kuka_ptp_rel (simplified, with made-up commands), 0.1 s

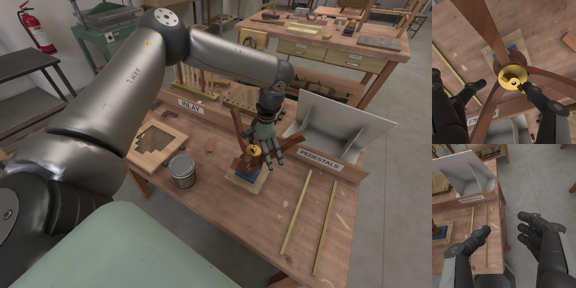R joints 119 95 -107 138 -62 -19 -136, 503 -369 1125, 70 9 -71, -3 -99 -15, 48, tips 0 -33 145, 23 32 147, 0 32 147, -23 32 147. L joints 108 23 -122 85 -66 18 33, 596 160 988, 1 0 -100, 49 87 0, 65, tips 0 43 145, 23 -103 129, 0 -40 146, -23 -102 129. Torso joints 793. Base. Head 33 48. Camera 121 42 1519, 56 37 -74, 55 -84 0

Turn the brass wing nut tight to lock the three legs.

R: GRIP(48.4)
L: GRIP(63.0)
